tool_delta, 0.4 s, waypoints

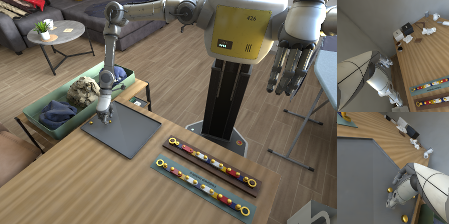R -333 838 781, 0 100 0, -23 0 -97, 14, tips 16 29 122, 18 73 124, 7 47 80, -11 44 71. L 251 281 411, 0 100 0, 37 0 93, 104, tips 9 10 133, 25 -112 135, 6 -113 135, -11 -113 131. Base. Camera 863, -1 71 71, 100 1 0

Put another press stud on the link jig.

R501500516500500500501t500499500i500501500m500500500r500500500 L500500500500500500500 B500500500
